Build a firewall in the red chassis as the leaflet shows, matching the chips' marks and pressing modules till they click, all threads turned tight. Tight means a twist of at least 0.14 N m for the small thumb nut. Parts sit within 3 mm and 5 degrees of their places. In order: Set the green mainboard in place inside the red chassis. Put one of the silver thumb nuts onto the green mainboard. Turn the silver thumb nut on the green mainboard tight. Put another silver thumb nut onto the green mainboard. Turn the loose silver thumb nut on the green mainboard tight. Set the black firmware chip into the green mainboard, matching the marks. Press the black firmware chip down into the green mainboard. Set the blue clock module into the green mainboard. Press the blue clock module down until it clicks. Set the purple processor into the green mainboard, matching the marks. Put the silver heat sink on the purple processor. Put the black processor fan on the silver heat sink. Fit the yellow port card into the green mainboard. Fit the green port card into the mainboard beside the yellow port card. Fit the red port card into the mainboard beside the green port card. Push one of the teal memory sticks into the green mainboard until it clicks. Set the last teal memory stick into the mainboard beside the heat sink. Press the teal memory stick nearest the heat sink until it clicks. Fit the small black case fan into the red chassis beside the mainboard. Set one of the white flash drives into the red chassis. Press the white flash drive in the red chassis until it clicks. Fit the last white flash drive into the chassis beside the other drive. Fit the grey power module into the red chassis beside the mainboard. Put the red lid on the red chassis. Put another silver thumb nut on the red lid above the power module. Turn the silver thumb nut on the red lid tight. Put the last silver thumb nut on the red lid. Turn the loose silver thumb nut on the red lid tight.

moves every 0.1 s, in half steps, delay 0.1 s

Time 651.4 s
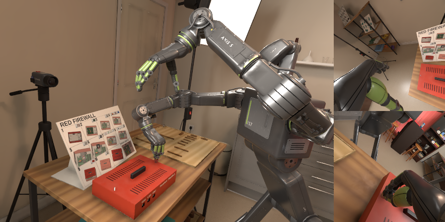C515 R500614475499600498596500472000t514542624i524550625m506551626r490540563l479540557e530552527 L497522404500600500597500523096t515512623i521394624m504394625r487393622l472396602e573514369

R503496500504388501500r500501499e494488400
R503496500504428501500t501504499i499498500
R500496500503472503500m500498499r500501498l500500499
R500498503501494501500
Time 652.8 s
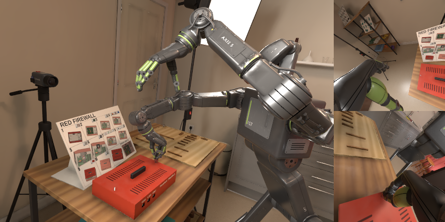C515 R501615475500600499597500523000t514541625i523548625m506550624r490540563l479540557e530551515 L498522404500600500597500523096t515512623i521394624m504394625r487393622l472396602e573514369

R500510503499592501500t502508498i500501500m500498500e501516561
R500510506499610501500t502512496i500499499m500496499r500501498l500500498e507510593
R499510507500614500500t503514495i499497498m500494498r500500497e516512607
R500510508500616500500m500494498e525508615
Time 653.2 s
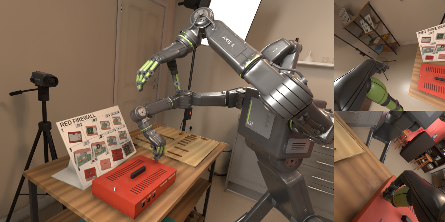C515 R500615475499600499587501452000t513542624i523547624m506550624r490541562l479540556e531553533 L498522404500600500597500523096t515512623i521394624m504394625r487393622l472396602e573514369

R503510508500616500500t503514496i499497499r500500497l501501498e533502615
R505510510499616499500l501501498e538496606
R505510510499610499500r500500497l501501498e541488592
R507510510499594499500r499501497l500500498e533478568
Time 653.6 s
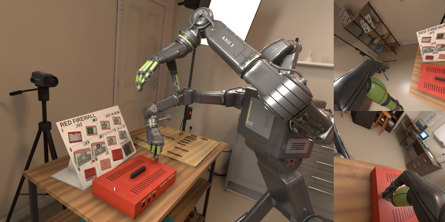C515 R500615475498600499523500403000t512542625i523547625m507552625r491541559l479541554e539551555 L498522404500600500597500523096t515512623i521394624m504394625r487393622l472396602e573514369

R507510510500578497500l500500498e522472542
R509512508500572497500e514466526
R510512507500566497500r500501498l500501499
R510514507500562497500e509490511
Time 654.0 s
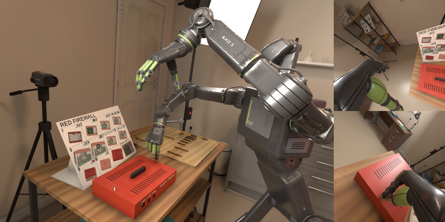C515 R500614475497600499470498405000t509542625i522545624m507554626r490542557l479541552e542543562 L497522404500600500597500523096t515512623i521394624m504394625r487393622l472396602e573514369

R510514507501560496500e507510510
R512512505501560496500r500501499
R510512504501566496500l500500499
R510514501501572496500
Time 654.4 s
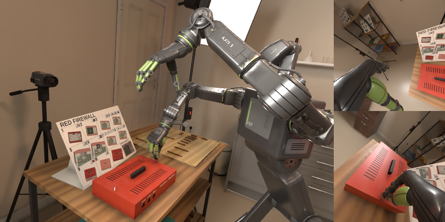C515 R501614476498600499431498428000t512544624i523546624m507554626r490543556l478542551e543545563 L497522404500600500597500523096t515512623i521394624m504394625r487393622l472396602e573514369

R510514504501578499500t504507498i500499500m499493497r500500501l500500501
R510514504500592497500r500500502e475530456
R510514504500606497500r500499503l501499502e464530429
R510514504501614496500l501499502e461532412
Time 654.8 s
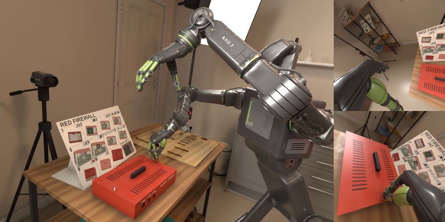C515 R501614475498600499401497486000t512545624i523546624m507554626r490542557l478541552e538551554 L498522404500600500597500523096t515512623i521394624m504394625r487393622l472396602e573514369

R508512500500610497500t504502499i500503501m499495499r500499504l501499503e465534405
R508512500500572497500r500499504l501499504
R510512501503528497500t504511496i499498499m499491497l500499502
Rt504512496m499490496r500501499l500500499
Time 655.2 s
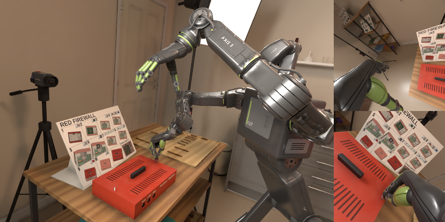C515 R501614475497600500408498538000t512544624i523547624m507555626r490541562l479540556e534555541 L497522404500600500597500523096t515512623i521394624m504394625r487393622l472396602e573514369

Rr500500497
Rr500500497l501501498
R510512501t504506498i500502500m499493498r500501498l500501498
Rt504505498
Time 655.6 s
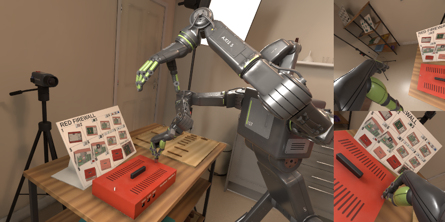C515 R501614475497600500408498538000t512544624i522546624m507554626r490542559l479541553e534555541 L498522404500600500597500523096t515512623i521394624m504394625r487393622l472396602e573514369

R508504500t504501499i502508502m499497499r500500501l500500501
R507494501500496497500t504492500i502513502m500505499l501499504
R503492503499462499500t503486500i503518501m500511499r500498506l500499503
R497492503499424499500t502485501i501511500m500512500e523476570
R497494503500404500500i500510500r500499505l500500502e530470579
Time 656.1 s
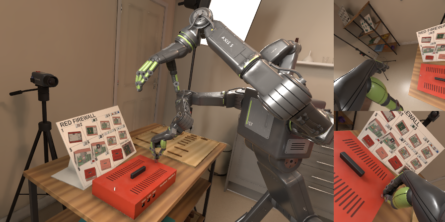C515 R501614475499600500402499520010t515535624i524558625m506560625r491540562l479540556e536552548 L497522404500600500597500523096t515512623i521394624m504394625r487393622l472396602e573514369

R500496503500400500500
R501498501500400500500i499504500
R503498500500404500500l500500502e525472544
R501496499499416501500
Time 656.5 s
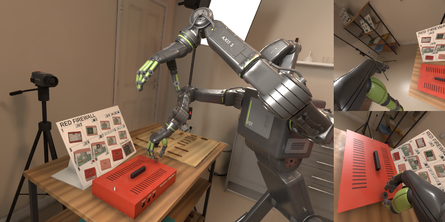C515 R501614476500600501414500449023t515528625i524565626m506566626r490540566l479540558e542547561 L498522404500600500597500523096t515512623i521394624m504394625r487393622l472396602e573514369

R501494499497430500500
R501496499499436499500l500499501
R500496500499440501500
R500496500499440501500
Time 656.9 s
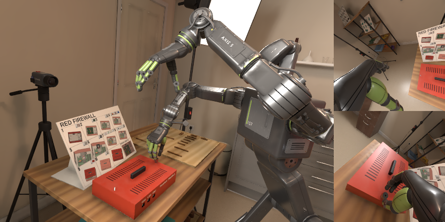C515 R501614475500600500452500413024t515527625i523566626m506566626r491540566l478539560e543543563 L497522404500600500597500523096t515512623i521394624m504394625r487393622l472396602e573514369

R501498499500438500500
R503498497500434500500e492550482
R503498497500422500500e486566465
R504500498500418500500
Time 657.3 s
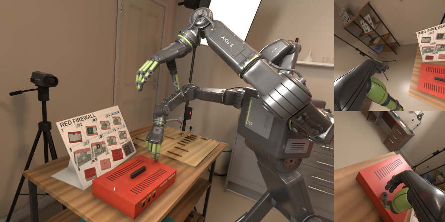C515 R501613475499600500497500400024t515527625i523566626m506566626r491540566l478539560e541552558 L497522404500600500597500523096t515512623i521394624m504394625r487393622l472396602e573514369

R504508498499448501500
R503516500500482500500
R504520501
R503516500
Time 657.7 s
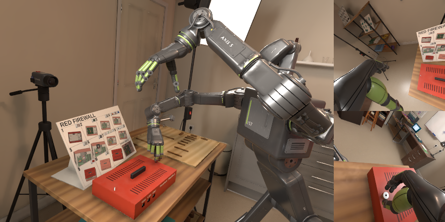C515 R501616475500600499529499404024t515527625i523566626m506566626r491540566l478539560e539556554 L497522404500600500597500523096t515512623i521394624m504394625r487393622l472396602e573514369

hold
R501502499
hold
hold
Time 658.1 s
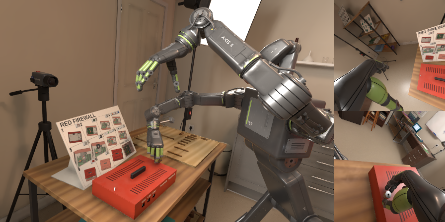C515 R501618475500600499528500404024t515527625i523566626m506566626r491540566l478539560e539557553 L497522404500600500597500523096t515512623i521394624m504394625r487393622l472396602e573514369

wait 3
R501496499
hold
hold
Rt500502500i500498500m500498500
Rt500506500i500494500m500494500
hold
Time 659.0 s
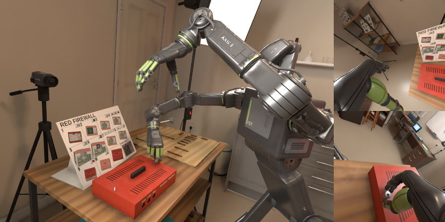C515 R501618475500600499528500404020t515529625i523564626m506564626r491540566l478539560e539557553 L497522404500600500597500523096t515512623i521394624m504394625r487393622l472396602e573514369

Rt500503500i500494500m500494500
Rt500500499i500494500m500494500
Ri500499499m500494499
Rt501510497i499496498m500497498l501500499
Rt502521494i499493497m500495496r500501498l501500497
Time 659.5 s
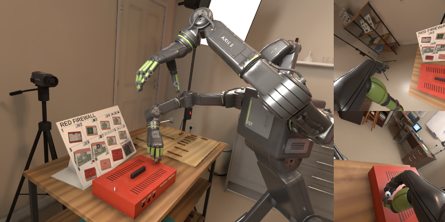C515 R501618475500600499528499404015t515529625i524559626m506558626r491540566l478539560e539557553 L497522404500600500597500523096t515512623i521394624m504394625r487393622l472396602e573514369

Rt503527491i498489496m499492495r500500497
R503498500499522501500t502521494i498491497m499493497
R504498498500556500500t502519494i498490497m499492497r499500497l501500497e516476536
R503498500501576501500t503522493i498489496m500491496r499500497
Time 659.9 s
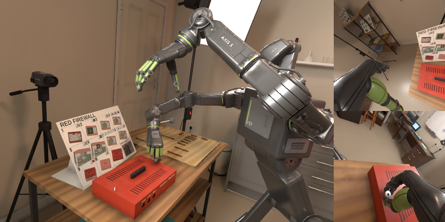C515 R501618475500600499516499401011t514532624i524559625m506558625r491540563l479539557e541554557 L497522405500600500597500523096t515512623i521394624m504394625r487393622l472396602e573514369

R500498500500576500500t505522492
R500498500499570501500m500489494r500501497l500500498
R501498499500564500500t509522492l500500498
R501498499499566499500t511524491i497489496m499487494r500501497l500501498e509520508
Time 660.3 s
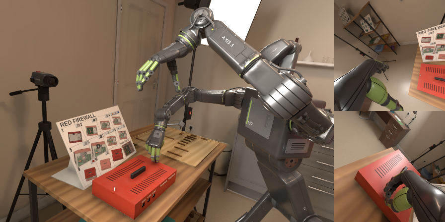C515 R501618475499600500463500407009t509534623i524557625m506559625r490540560l479539554e543549562 L498522404500600500597500523096t515512623i521394624m504394625r487393622l472396602e573514369

R501498499500572500500t513525491m499486494l500501498e512550505
R500498500499576501500t515525491r500501498e510562495
R500498500499584501500t516524491i497489495m499486493l500501499e505574477
R504496498500598500500t517523491i496487495m499490495r500501499
